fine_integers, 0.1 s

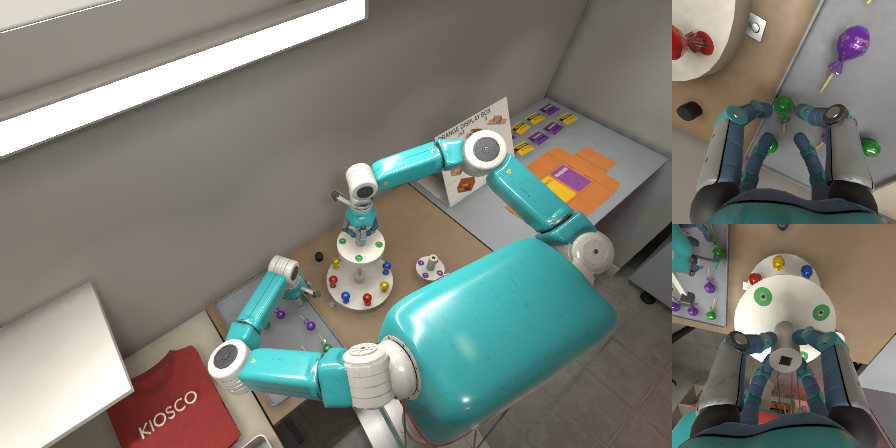R 419 80 300, 0 -1 -100, -34 -94 1, 27, tips 0 -19 123, 21 0 123, 0 21 123, -19 0 123. L 447 293 68, 11 -14 -99, -98 15 -13, 38, tips 0 25 123, 26 0 124, 0 -26 123, -26 0 123. Base. Camera -134 410 1163, 56 -26 -79, -45 -89 -3
41894,7998,29952,30851,-5405,54,2656,0,-1905,12261,2084,0,12319,0,2091,12331,-1892,0,12284,44747,29297,6801,20285,-23745,2701,3757,0,2529,12323,2555,0,12376,0,-2569,12345,-2569,0,12323,0,0,0

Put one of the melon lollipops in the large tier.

41880,7937,27213,31207,-5467,-424,1180,100,-1378,12056,484,400,11519,300,491,11530,-992,400,11884,44974,28921,4157,20313,-23762,2676,3773,0,2575,12322,2532,0,12372,0,-2639,12343,-2499,0,12322,10,1,0
